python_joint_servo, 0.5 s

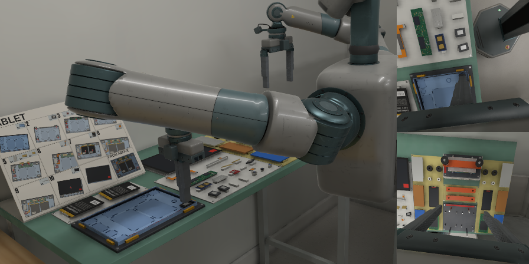R joints 120 72 -98 99 -77 108 44, 512 -511 201, 0 0 -100, -25 -97 0, 128. L joints 114 42 -117 131 -83 70 -17, 458 189 27, 0 0 -100, -98 18 0, 0. Torso joints 605. Base. Camera -238 1055 548, 57 -77 -29, -82 -57 -8
right.servo_j([2.090, 1.252, -1.712, 1.736, -1.350, 1.887, 0.764])
right.gripper.move(0.128)
left.servo_j([1.987, 0.731, -2.046, 2.280, -1.455, 1.229, -0.292])
left.gripper.move(0.000)
torso.move(0.605)
base.move(0.000, 0.000, 0.000)

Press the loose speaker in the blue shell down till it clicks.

right.servo_j([2.090, 1.251, -1.713, 1.734, -1.350, 1.887, 0.763])
left.servo_j([1.947, 0.727, -2.062, 2.278, -1.506, 1.211, -0.277])
base.move(0.000, 0.000, -0.001)
